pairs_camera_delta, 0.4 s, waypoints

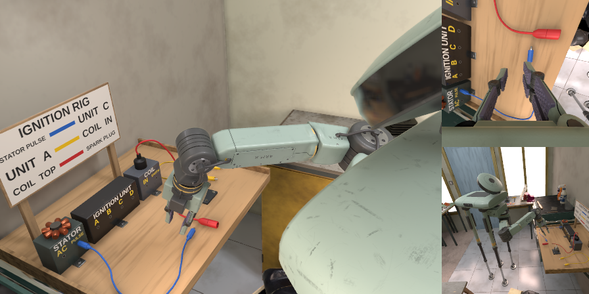R -101 172 865, -22 66 71, 91 40 -9, 30. Camera 648, -6 -87 -49

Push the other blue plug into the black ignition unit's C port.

position x=+33 y=+4 z=+7 rotation rx=-4.3 ry=+11.0 rz=+5.9
